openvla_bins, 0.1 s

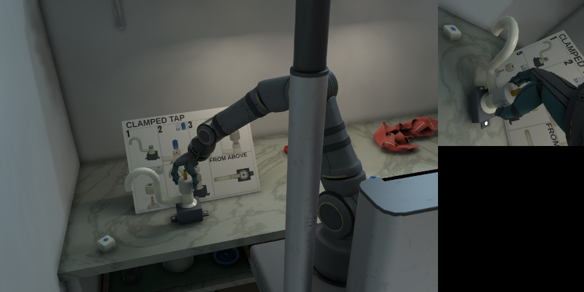R -98 111 1139, 7 89 45, -80 -22 56, 52, tips 12 7 105, 20 71 105, 6 71 105. Base. Camera 742, -6 -89 -46

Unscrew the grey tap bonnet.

128 128 128 131 151 141 164 128 128 128 128 128 128 128 128 128 128 128 128
